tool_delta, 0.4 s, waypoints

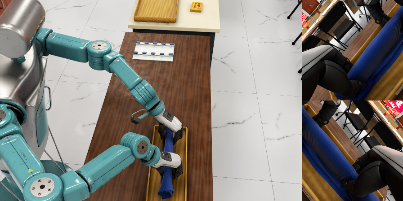R 44 955 645, 0 100 0, 99 0 14, 7, tips 19 34 124, 21 57 126, 5 55 125. L 56 955 795, -1 100 0, -95 -1 31, 7, tips 21 -31 124, 22 -56 126, 5 -51 124. Base. Camera 991, -1 69 73, 100 2 0

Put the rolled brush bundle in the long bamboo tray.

R500501500500500500493t500532485i498477489m499490495 L500499501501500500493t499466486i497523489m500510495 B500500500
